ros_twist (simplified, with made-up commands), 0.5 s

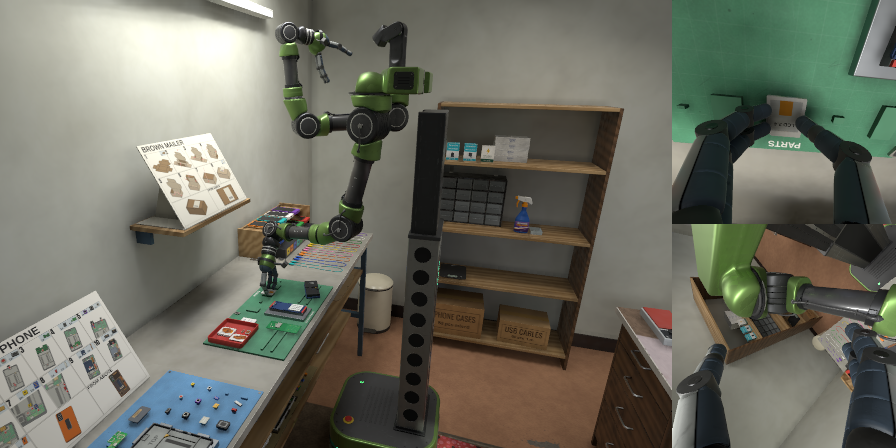R 306 -111 1761, -57 -42 -71, 50 51 -70, 126, tips 0 -75 146, 12 74 147, -12 74 147. L 497 191 889, 0 0 -100, 0 100 0, 26, tips 0 22 146, 12 -22 147, -12 -22 147. Base. Camera -202 1627 1694, 26 -91 -31, -96 -28 2

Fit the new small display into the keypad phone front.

right_twist: {linear: {x: 0.000, y: 0.000, z: 0.000}, angular: {x: 0.00, y: 0.00, z: 0.00}}
right_gripper: {position: 0.126}
right_thumb: {thumb_x: 0.000, thumb_y: 0.000, thumb_z: 0.000}
right_index: {index_x: 0.000, index_y: 0.000, index_z: 0.000}
right_middle: {middle_x: 0.000, middle_y: 0.000, middle_z: 0.000}
left_twist: {linear: {x: -0.001, y: -0.001, z: 0.010}, angular: {x: 0.00, y: 0.00, z: 0.00}}
left_gripper: {position: 0.011}
left_thumb: {thumb_x: 0.000, thumb_y: 0.000, thumb_z: 0.000}
left_index: {index_x: 0.000, index_y: 0.000, index_z: 0.000}
left_middle: {middle_x: 0.000, middle_y: 0.000, middle_z: 0.000}
cmd_vel: {linear: {x: 0.000, y: 0.000}, angular: {z: 0.000}}
